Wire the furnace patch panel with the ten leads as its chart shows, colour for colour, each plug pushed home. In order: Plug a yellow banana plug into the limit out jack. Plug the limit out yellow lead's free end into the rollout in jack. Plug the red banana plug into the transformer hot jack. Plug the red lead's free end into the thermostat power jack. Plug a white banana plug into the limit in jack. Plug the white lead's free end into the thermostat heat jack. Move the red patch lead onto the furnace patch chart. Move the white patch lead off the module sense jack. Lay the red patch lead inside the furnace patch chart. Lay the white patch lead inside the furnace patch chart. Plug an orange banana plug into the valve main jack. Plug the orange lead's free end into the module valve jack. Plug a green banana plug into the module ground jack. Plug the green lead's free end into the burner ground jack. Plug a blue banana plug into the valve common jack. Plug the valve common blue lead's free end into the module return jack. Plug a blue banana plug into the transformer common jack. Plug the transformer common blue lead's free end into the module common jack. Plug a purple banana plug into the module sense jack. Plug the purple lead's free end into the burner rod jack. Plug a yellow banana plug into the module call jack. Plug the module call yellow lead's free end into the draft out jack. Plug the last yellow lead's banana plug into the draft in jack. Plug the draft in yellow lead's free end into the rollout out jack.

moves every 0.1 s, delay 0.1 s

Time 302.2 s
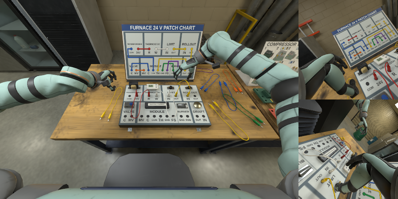C554 R547592355499600500400499502055t513506604i520573605m505573605e602553295 L459589342536592516504516401022t513485591i513436592m505464562e374551279 E500549

B479444500
B480449500
B482455500
B486464500
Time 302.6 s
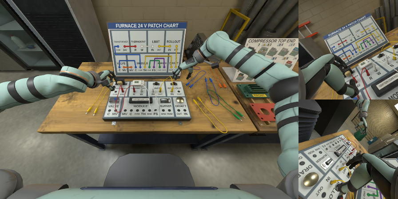C554 R546593356499600500400499502055t513506604i520573605m505573605e600553296 L458589342535592516504516401022t513485591i513436592m505464562e373551279 E500549

B490475500
B495487499
hold
hold
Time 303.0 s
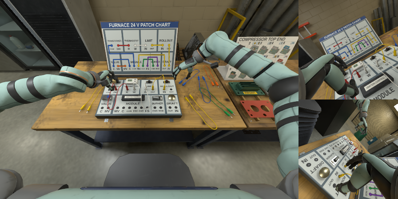C553 R545593356499600500400499502055t513506604i520573605m505573605e602553296 L457589343535592517504516401022t513485591i513436592m505464562e374551278 E500549

hold
hold
hold
hold
